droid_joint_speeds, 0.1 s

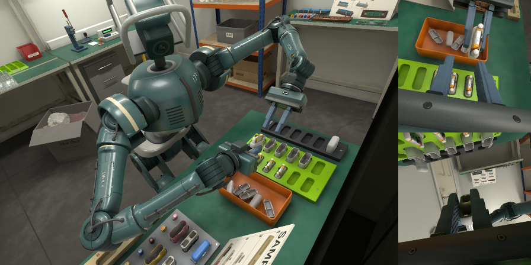R joints 60 46 -61 118 111 -43 -37, 394 9 138, 1 94 -34, -100 0 -1, 17. L joints 120 57 -116 115 -32 44 -59, 410 83 175, 1 -81 -58, -100 1 -2, 31. Torso joints 265. Base. Camera 667 -430 643, -59 50 -63, 73 67 -15

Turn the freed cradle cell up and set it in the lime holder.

[0.00, 0.00, 0.00, 0.00, 0.00, 0.00, 0.00, 1.00, 0.02, 0.03, 0.12, 0.21, 0.04, -0.20, 0.07, 0.72, 0.000, 0.000, 0.000, 0.00]
